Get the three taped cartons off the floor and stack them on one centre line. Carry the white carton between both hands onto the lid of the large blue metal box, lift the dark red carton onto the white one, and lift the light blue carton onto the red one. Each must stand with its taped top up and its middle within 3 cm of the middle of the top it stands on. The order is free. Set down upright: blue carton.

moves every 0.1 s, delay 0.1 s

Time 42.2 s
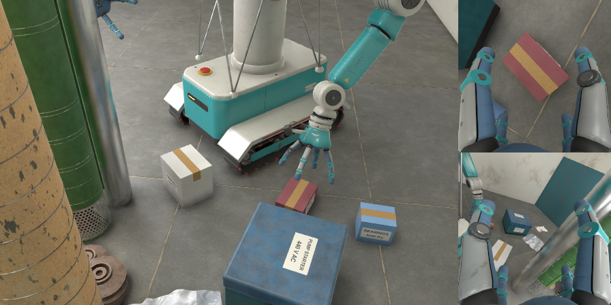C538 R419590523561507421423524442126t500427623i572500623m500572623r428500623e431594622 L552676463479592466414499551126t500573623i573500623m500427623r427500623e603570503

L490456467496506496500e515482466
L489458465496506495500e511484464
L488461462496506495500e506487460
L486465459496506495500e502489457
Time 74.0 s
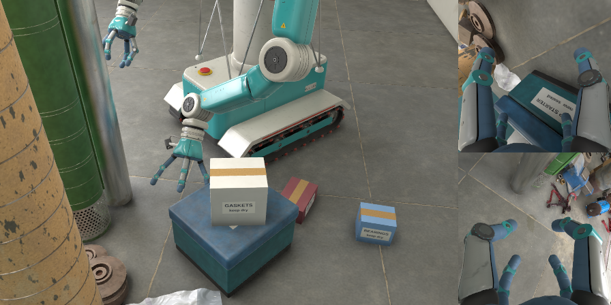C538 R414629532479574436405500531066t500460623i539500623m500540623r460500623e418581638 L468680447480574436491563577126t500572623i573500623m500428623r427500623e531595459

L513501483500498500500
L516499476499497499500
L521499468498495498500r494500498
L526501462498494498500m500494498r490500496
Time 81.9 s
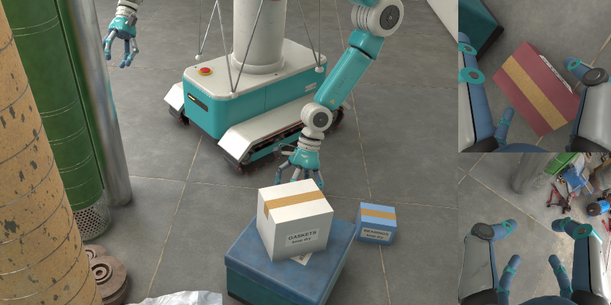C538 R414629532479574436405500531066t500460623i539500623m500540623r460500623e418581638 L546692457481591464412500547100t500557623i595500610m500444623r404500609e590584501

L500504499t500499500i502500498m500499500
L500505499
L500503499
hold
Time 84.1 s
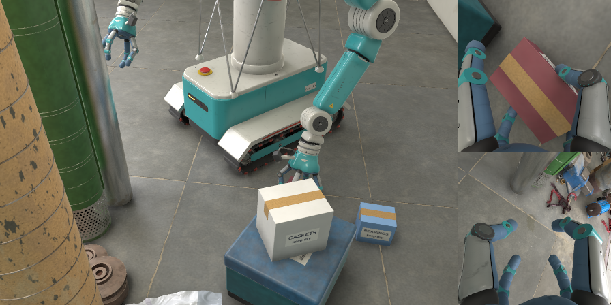C538 R414629532479574436405500531066t500460623i539500623m500540623r460500623e418581638 L546695456481591464412500547073t500545623i582500619m500458623r415500618e588585500

L501478499i495500503r504500502
L505465496i496500502r505500503e525480495
L508455493e531473492
L513451490500499500500e533469490
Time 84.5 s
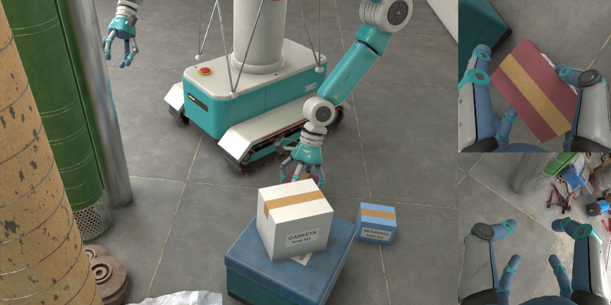C538 R414629532479574436405500531066t500460623i539500623m500540623r460500623e418581638 L547684455481591464412500547073t500545623i577500621m500458623r420500620e594580499

L517452487
L519453483500499500500
L519454482
L517454480e522463480
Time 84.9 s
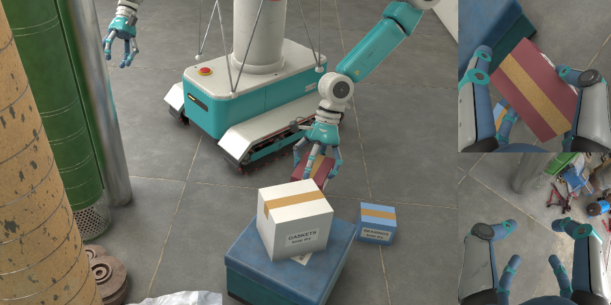C538 R414629532479574436405500531066t500460623i539500623m500540623r460500623e418581638 L555664449481591464411500546073t500545623i576500622m500458623r422500621e608566494

L515455478500499500500e520461477
L514455474e516460474
L512456472499499500500e513459473
L509458471499499500500e509464478
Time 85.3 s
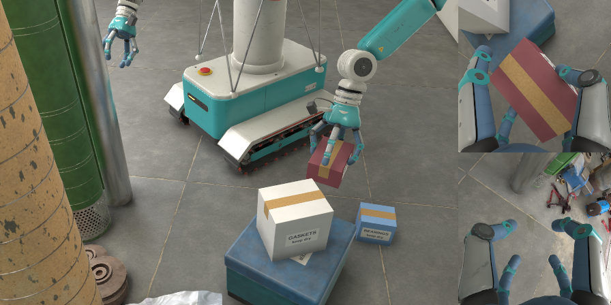C538 R414629532479574436405500531066t500460623i539500623m500540623r460500623e418581638 L561645439482592464411500546073t500545623i576500622m500458623r422500621e617549485

Re499501500 L507459470500499500500e506468482
L503460467500499500500e502467476
L497463464e498474474
L487470463500499500500e495487474
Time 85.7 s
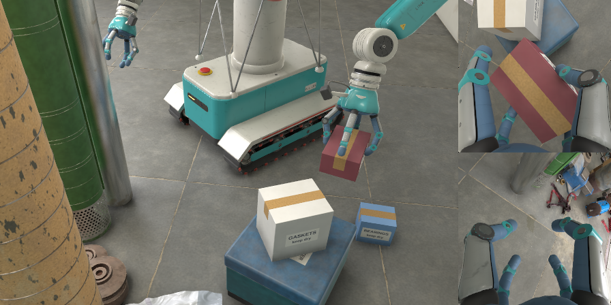C538 R414629532479574436405500531066t500460623i539500623m500540623r460500623e418581638 L563626423483592464410500544073t500545623i576500622m500458623r422500621e619530471

L476478463e490498468
L467488465499499500500e484508461
L461496467
L460500470
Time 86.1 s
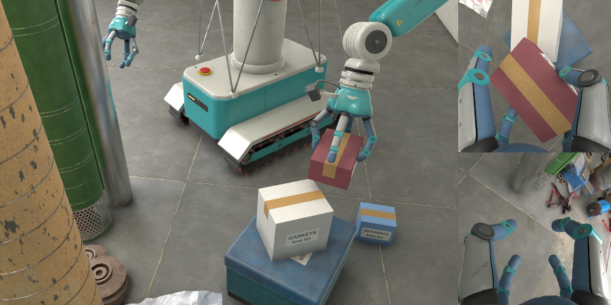C538 R414629532479574436405500531066t500460623i539500623m500540623r460500623e418581638 L551620409483591463410500543073t500545623i576500622m500458623r422500621e615531460

L459502471e472521463
L464505475e473520469
L472511481e478521479
L483515489e485519489
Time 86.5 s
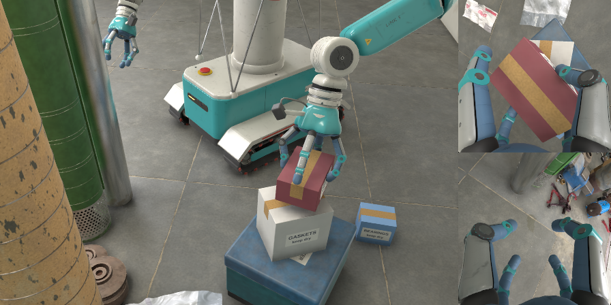C538 R414629532479574436405500531066t500460623i539500623m500540623r460500623e418581638 L535623397483592463410501543073t500545623i576500622m500458623r422500621e604540444

L493514496e492514497
L499509500
hold
L501500501
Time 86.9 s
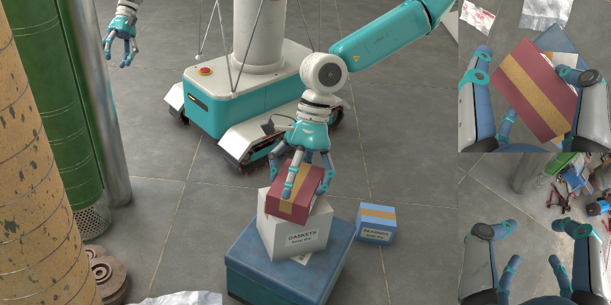C538 R414629532479574436405500531066t500460623i539500623m500540623r460500623e418581638 L532629395483591463410500543073t500544623i576500622m500458623r422500621e599546442

hold
L500498500
hold
hold
hold
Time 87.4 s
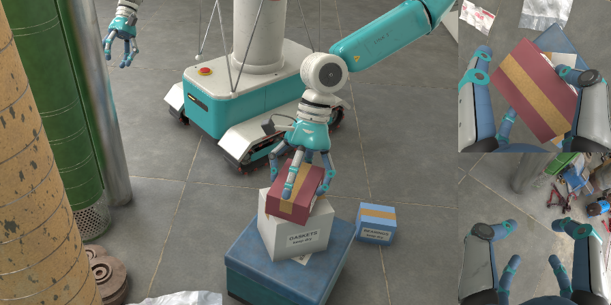C538 R414629532479574436405500531066t500460623i539500623m500540623r460500623e418581638 L532629395483591463410500543074t500545623i576500622m500457623r422500621e599546442

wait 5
Lt500489498m500516497
Lt500497500m500504500
Lt500501500m500499500
Lt500502500m500498500
Lt500503500m500497500
Lt500505500i503500499m500494500r498500499
Lt500513500i511500494m500486500r490500494
Lt500509500i512500493m500488500r486500491
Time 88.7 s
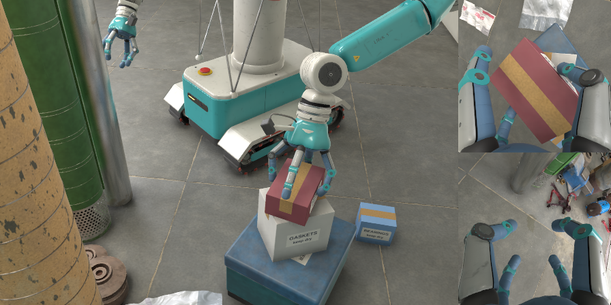C538 R414629532479574436405500531066t500460623i539500623m500540623r460500623e418581638 L532628395483591463410500543082t500549623i576500622m500454623r422500621e599546442

Li514500491m500492500r487500491
Li511500492
Li508500494r494500495
Li505500496
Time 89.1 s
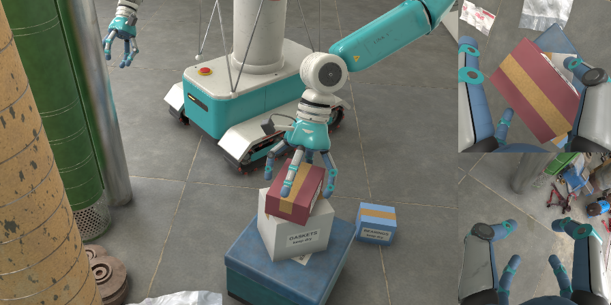C538 R414629532479574436405500531066t500460623i539500623m500540623r460500623e418581638 L532628395483591463410500543102t500558623i591500613m500442623r408500612e599546442

Lr497500497
hold
Li501500499
L501495502t500506500m500494500r499500499
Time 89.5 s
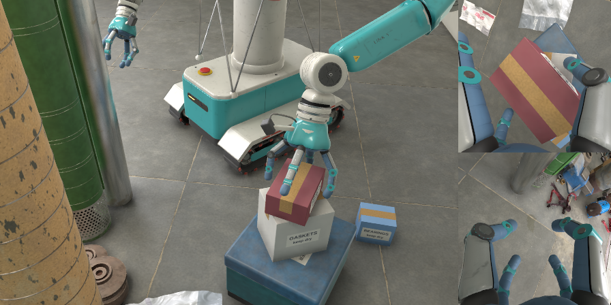C538 R414629532479574436405500531066t500460623i539500623m500540623r460500623e418581638 L532628395483591463410500543102t500558623i596500609m500442623r405500609e599546442

L504483506t500508500m500492500
L512474512500499500500
L526480521499498500500
L538490528499498500500e529483535
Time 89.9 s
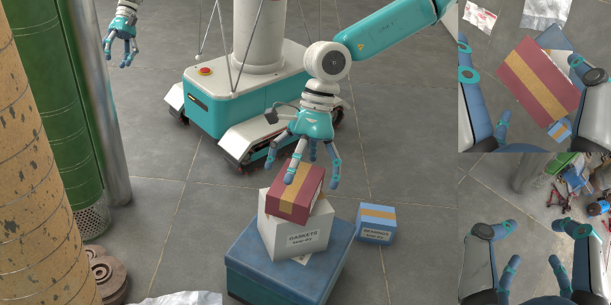C538 R414629532479574436405500531066t500460623i539500623m500540623r460500623e418581638 L534623398483591463409500542115t500565623i596500608m500436624r404500608e603541443

L544496531498497500500e530483542
L544499532498497500500e526486545
L543503532498497500500e523496556
L543508531498497500500e519501559
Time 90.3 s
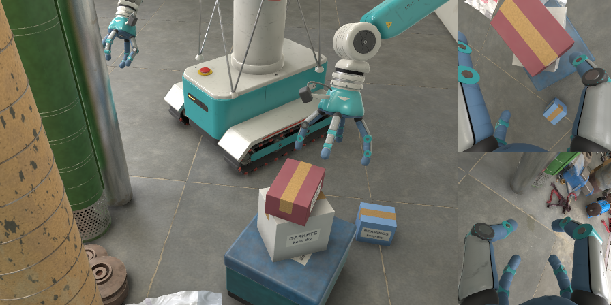C538 R414629532479574436405500531066t500460623i539500623m500540623r460500623e418581638 L552620411485591460408501539117t500566623i596500608m500435624r404500608e615534461

L541516528498496500500
L539525526498496500500
L534534523498496500500
L529540520497495500500
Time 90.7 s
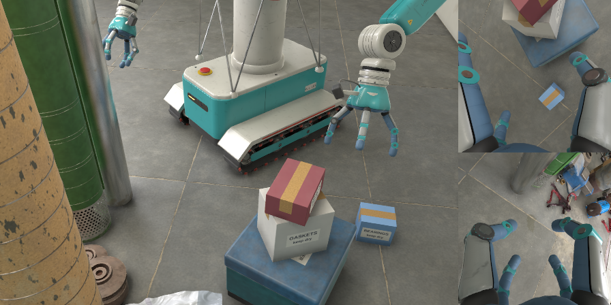C538 R414629532479574436405500531066t500460623i539500623m500540623r460500623e418581638 L572629425487589456406503533117t500566623i596500608m500435624r404500608e620538489

L523544516497495500500e491531530
L521547514497495499500
L520547513498495499500
L520547514498496500500
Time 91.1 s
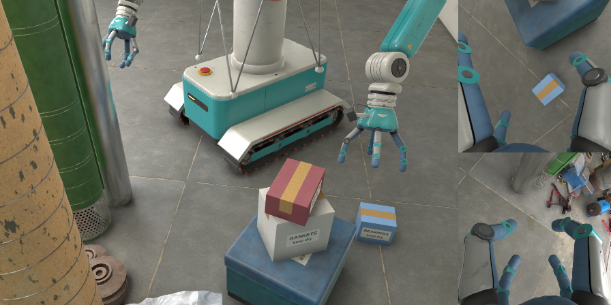C538 R414629532479574436405500531066t500460623i539500623m500540623r460500623e418581638 L582647430491587452404504526117t500566623i596500608m500435624r404500608e616549498

L520547513497496500500
L519547511497495500500
L516545506498496500500
L512542500499497499500
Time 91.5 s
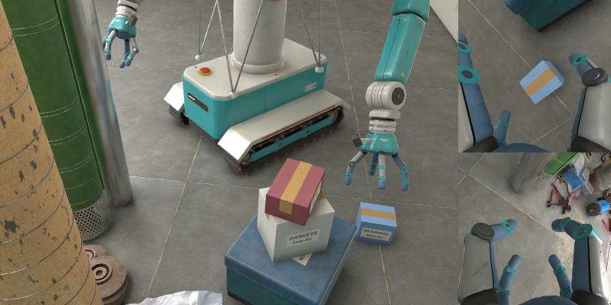C538 R414629532479574436405500531066t500460623i539500623m500540623r460500623e418581638 L590668436494585448402505519117t500566623i596500608m500435624r404500608e607565506

L506533494
L501523491
L500510494
hold
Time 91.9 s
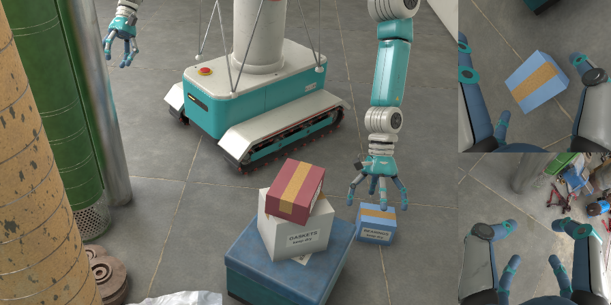C538 R414629532479574436405500531066t500460623i539500623m500540623r460500623e418581638 L593683434496585447402506517117t500566623i596500608m500435624r404500608e598577501

L501499500
hold
hold
L500499500t500494500m500504500
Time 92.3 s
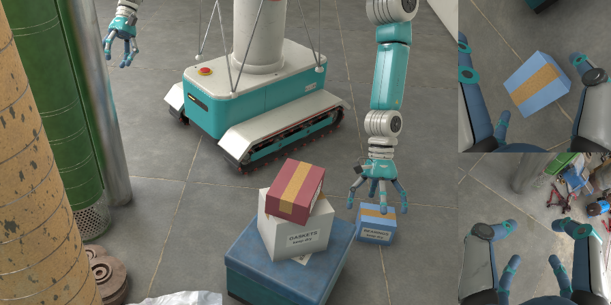C538 R414629532479574436405500531066t500460623i539500623m500540623r460500623e418581638 L593684434496585447402506517117t500566623i596500608m500435624r404500608e598577500

L500501499
L500503498m500504500
L500504497t500498500m500504500
L500504497t500499500
L500504497m500499500
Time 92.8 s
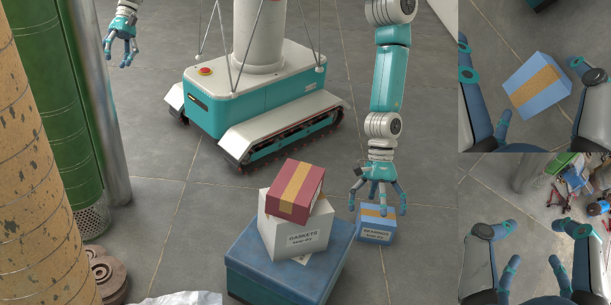C538 R414629532479574436405500531066t500460623i539500623m500540623r460500623e418581638 L593686433496585447402506517107t500560623i596500608m500439624r404500608e597578499

L500504498t500497501i499500501m500507501r501500501
L501504498t500500501i500500501m500502500r499500500
L500504497499501501500t500494501i497500502m500512501r502500502
L500504497t500499500i499500500m500501500r500500501
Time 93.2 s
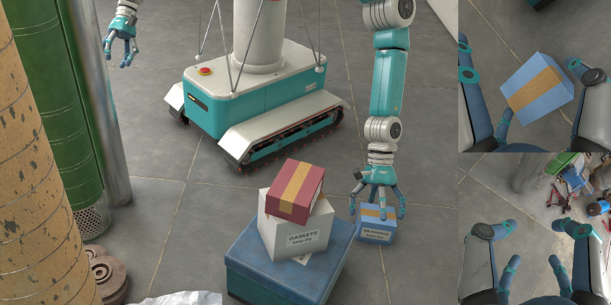C538 R414629532479574436405500531066t500460623i539500623m500540623r460500623e418581638 L594688432496585447402506517101t500558624i596500608m500444624r404500608e595580497

L500504498500500500500t500501499i501500499m500497499r501500500
L500503498t500503499i502500498r499500499
Li502500498
L500500499i503500497
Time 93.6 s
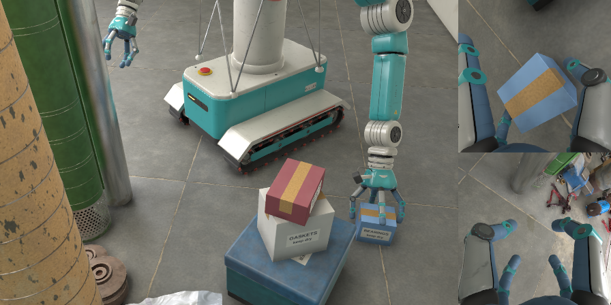C538 R414629532479574436405500531066t500460623i539500623m500540623r460500623e418581638 L594690431496584447402506517101t500558623i593500611m500443623r405500609e593582495

Li502500498
Li504500496
Lt500492500m500506500
Lt500488500m500512500
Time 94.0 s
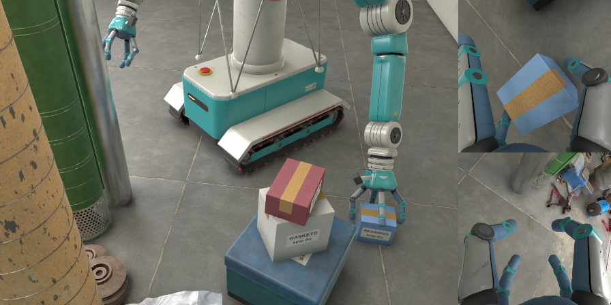C538 R414629532479574436405500531066t500460623i539500623m500540623r460500623e418581638 L594690430496584447402506517101t500557623i592500612m500443623r404500609e593582494

Lt500489500m500512500
Lt500493500m500512500
Lt500496500m500499500
Lt500507500m500502500
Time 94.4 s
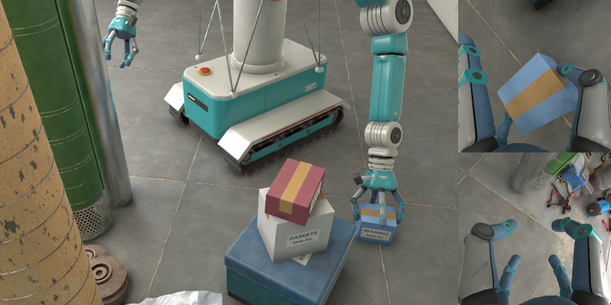C538 R414629532479574436405500531066t500460623i539500623m500540623r460500623e418581638 L594690430496584447402506517082t500547623i592500612m500451623r404500609e593582494

Lt500501500i503500498m500512499r502500502
Lt500493499i499500500m500523497r505500504
Lt500486498i497500503m500528495r505500504
Lt500487499i495500504m500524496r505500504
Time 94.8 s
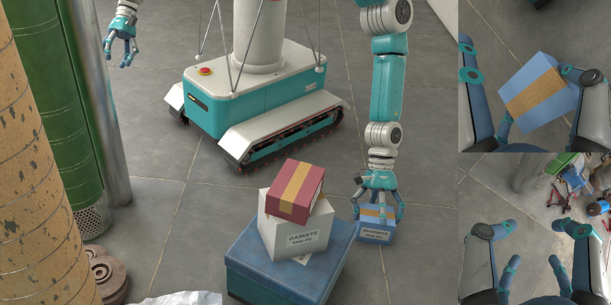C538 R414629532479574436405500531066t500460623i539500623m500540623r460500623e418581638 L594690430496584447402506517080t500549623i591500612m500455623r408500612e593582494

Lt500481497i495500504m500527494r505500504
Li494500504r505500504
Lr506500504
L500495500i495500503r505500503
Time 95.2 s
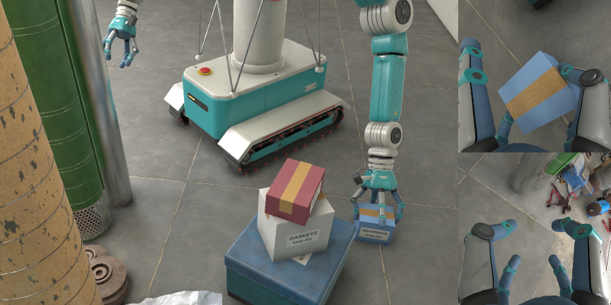C538 R414629532479574436405500531066t500460623i539500623m500540623r460500623e418581638 L594690430496584447402506517079t500548623i585500617m500455623r413500616e593582494

L500483500t500482498i495500503
L501468498i495500503r504500502
L500455496500501500500i496500502r505500503
L498447494500503500500e533461504
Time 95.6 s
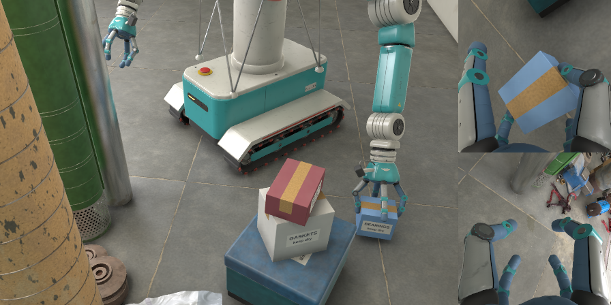C538 R414629532479574436405500531066t500460623i539500623m500540623r460500623e418581638 L593681430496585447402506517079t500548623i581500620m500455623r418500619e598577497

L496444490499504500500i498500501r504500502e532458497
L495445488499504500500i497500501
L494445487500504501500
L493445487500505501500r502500501
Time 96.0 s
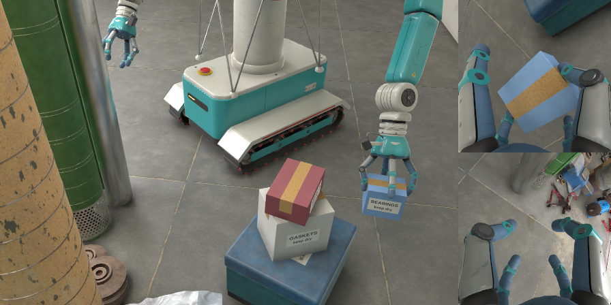C538 R414629532479574436405500531066t500460623i539500623m500540623r460500623e418581638 L592658426493584447403506523079t500548623i578500621m500455623r422500621e611559497

L491447486500505500500
L488447485500505500500
L484449484500506500500e511457477
L482450483499507500500e507458474
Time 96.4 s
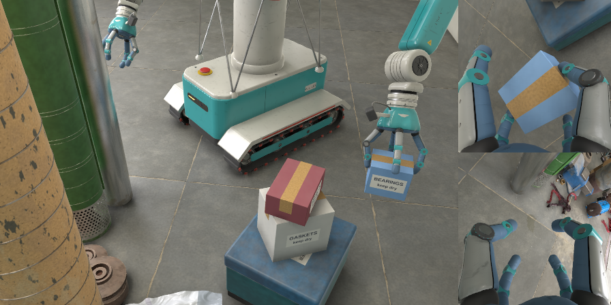C538 R414629532479574436405500531066t500460623i539500623m500540623r460500623e418581638 L587636419489585448405506530079t500549624i576500621m500456623r424500622e620541491

L479451482499507501500e504462479
L477452482500507501500e500467479
L473455481500507500500e499472480
L468460482499506500500e497483481
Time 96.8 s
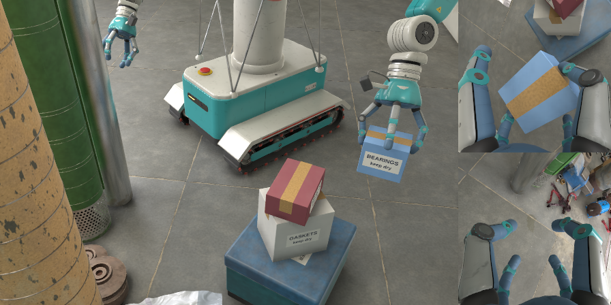C538 R414629532479574436405500531066t500460623i539500623m500540623r460500623e418581638 L575613411482585450409506541079t500549624i576500621m500456623r424500622e621521478

L461467481499505500500e495499479
L456477481500504500500
L452487482500503501500
L449494484e485523462
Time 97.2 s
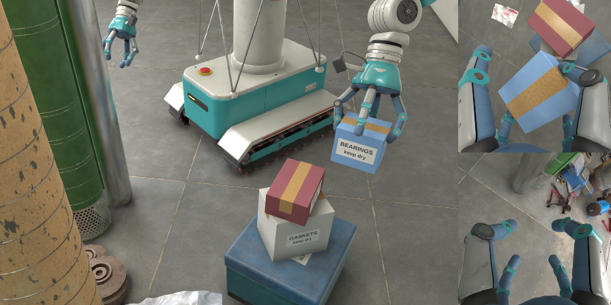C538 R414629532479574436405500531066t500460623i539500623m500540623r460500623e418581638 L559604403479585451412506547079t500549624i576500621m500456623r424500622e620521470

L449499485499501500500e479524457
L451502485
L461507488
L472512492
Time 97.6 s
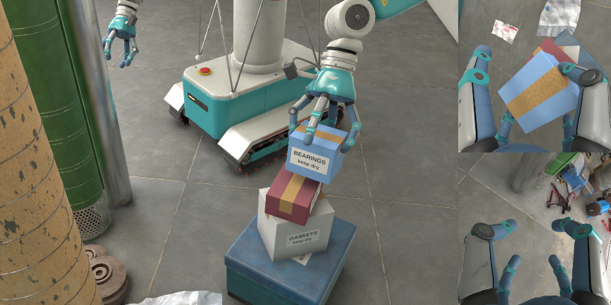C538 R414629532479574436405500531066t500460623i539500623m500540623r460500623e418581638 L537605397479584451412506548079t500549624i576500621m500456623r424500622e611531453

L485514497
L496512500e495508496
L500506501e498502498
hold
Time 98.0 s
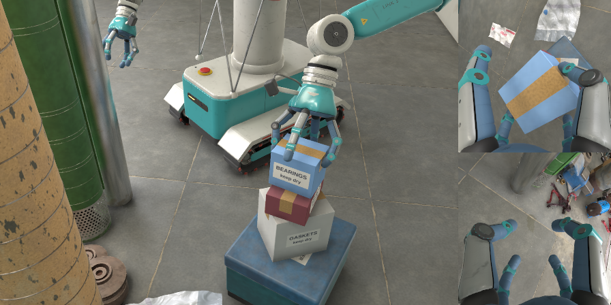C538 R414629532479574436405500531066t500460623i539500623m500540623r460500623e418581638 L532611395479584450412506548079t500549624i576500621m500456623r424500622e606539446

hold
hold
L500500500t500487498i499500500m500517497
Lt500497500i499500500m500504500
Lt500501500i501500500m500499500
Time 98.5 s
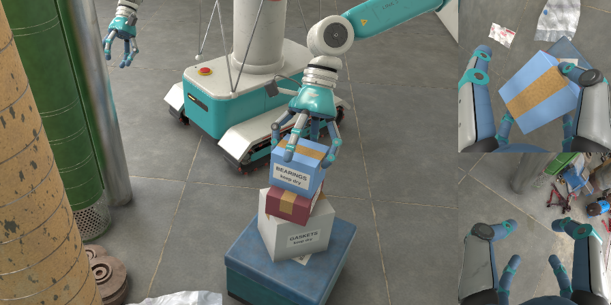C538 R414629532479574436405500531066t500460623i539500623m500540623r460500623e418581638 L532612395479584451412506548080t500549624i576500621m500456623r424500622e605539446

Lt500503500i501500500m500499500
Lt500504501m500498500
Lt500507501i502500499m500495500r497500499
Lt500514501i511500494m500481500r489500494
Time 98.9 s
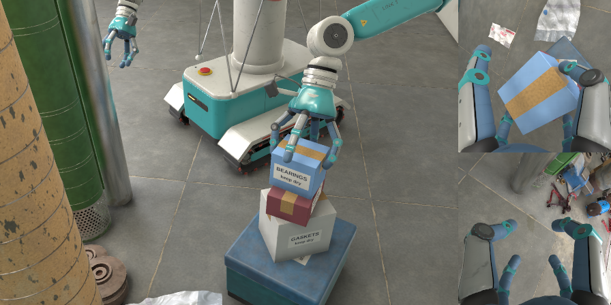C538 R414629532479574436405500531066t500460623i539500623m500540623r460500623e418581638 L532612395479584451412506548085t500551624i577500621m500452623r424500622e605539446

Lt500512500i513500492m500483500r488500493
L501499500t500507499i513500492m500489500
Lt500500498i511500492r492500494
Lt500499499r493500494
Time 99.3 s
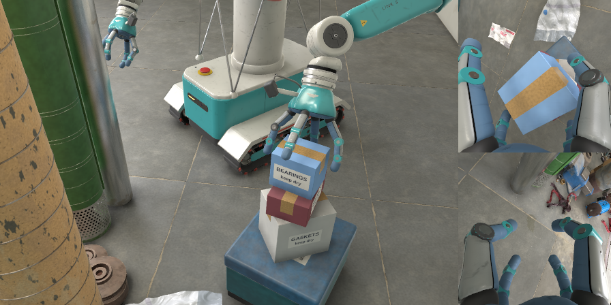C538 R414629532479574436405500531066t500460623i539500623m500540623r460500623e418581638 L532612395479584451412506548115t500564624i588500615m500436624r413500616e605539446

Li505500496r493500494
Lr494500495
hold
hold
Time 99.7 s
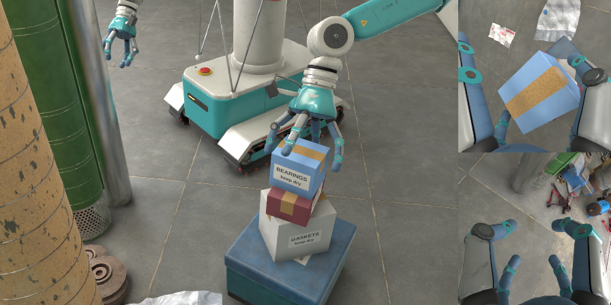C538 R414629532479574436405500531066t500460623i539500623m500540623r460500623e418581638 L532612395479584451412506548114t500563623i596500609m500436624r406500610e605539446

hold
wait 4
L504493510t500506500m500495500
L509488520
L515486525
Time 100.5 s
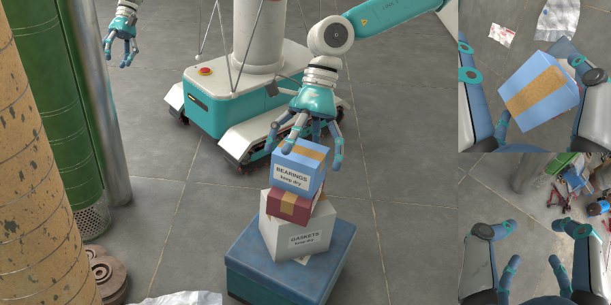C538 R414629532479574436405500531066t500460623i539500623m500540623r460500623e418581638 L532611397479584451412506548116t500565623i596500608m500435624r404500608e606539447

L520488527
Re500499500 L529491527e521481534
L538495525
L544499520e520481548
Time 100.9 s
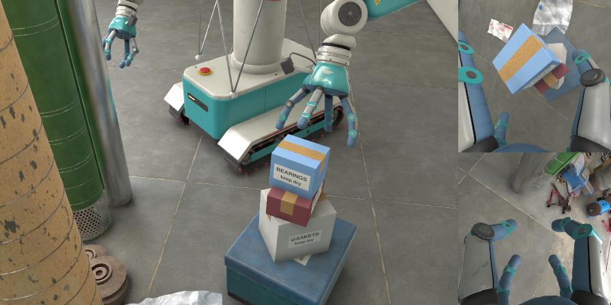C538 R414629532479574436405500531066t500460623i539500623m500540623r460500623e418581638 L541606408479584451412506548125t500570623i596500608m500431623r404500608e615533460

L548502514e516482548
L550505507e510478536
L547507501501501500500e505477521
L538507499e502481510
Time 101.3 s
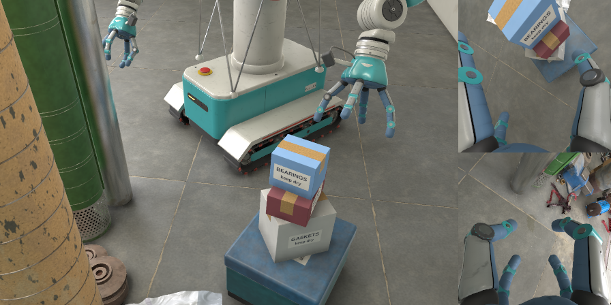C538 R414629532479574436405500531066t500460623i539500623m500540623r460500623e418581638 L562607415479584450412506548125t500570623i596500608m500431623r404500608e621523478

L528505499e501487505
L515502500e500494502
Le500499500
L500499500
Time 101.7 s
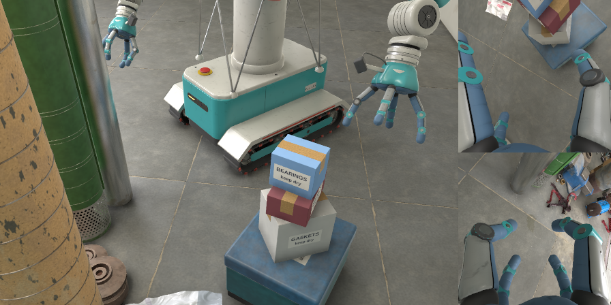C538 R414629532479574436405500531066t500460623i539500623m500540623r460500623e418581638 L574610414478584451413505549125t500570623i596500608m500431623r404500608e622517481

hold
hold
hold
hold
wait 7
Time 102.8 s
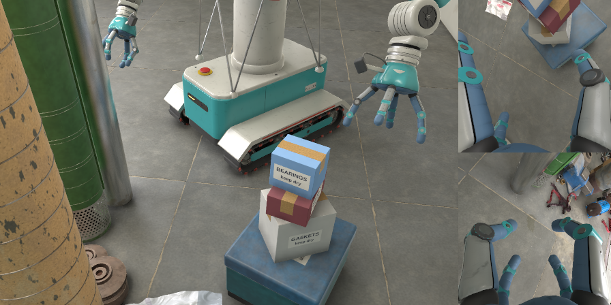C538 R414629532479574436405500531066t500460623i539500623m500540623r460500623e418581638 L574610414478585451413506549125t500570623i596500608m500431623r404500608e622517481

hold
hold
hold
hold
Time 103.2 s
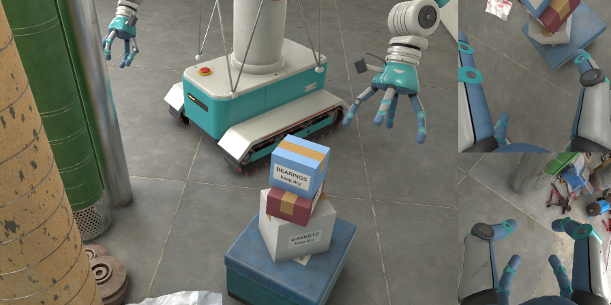C538 R414629532479574436405500531066t500460623i539500623m500540623r460500623e418581638 L574610414478585451413506549125t500570623i596500608m500431623r404500608e622517481

done
